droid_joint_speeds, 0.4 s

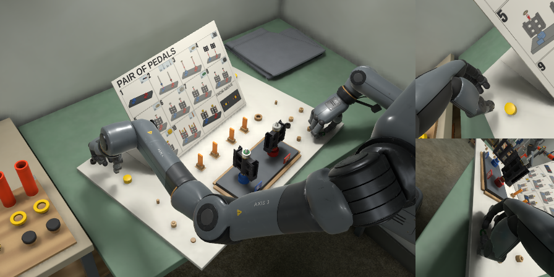R joints -20 21 7 119 57 -79 -69, 388 -301 12, 12 -2 -99, 42 91 3, 4, tips 17 30 108, 25 58 109, 6 43 75, -13 40 66. L joints 42 28 -29 59 36 -52 12, 742 254 71, 0 0 -100, -99 16 0, 26, tips 17 -25 124, 25 -68 125, 6 -67 124, -13 -40 67. Torso joints 719. Base. Camera -31 740 1045, 46 -54 -71, -76 -66 0

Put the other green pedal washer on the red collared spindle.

[0.00, 0.01, 0.01, 0.02, 0.01, -0.02, 0.02, 1.00, 0.002, 0.006, -0.002, -0.001, -0.003, -0.004, 0.000, 0.000, -0.006, 0.000, 0.000, -0.008, 0.00, 0.00, 0.00, 0.00, 0.00, 0.00, 0.00, 0.73, 0.000, 0.000, 0.000, 0.000, 0.000, 0.000, 0.000, 0.000, 0.000, 0.000, 0.000, 0.000, 0.000, 0.000, 0.000, 0.000]
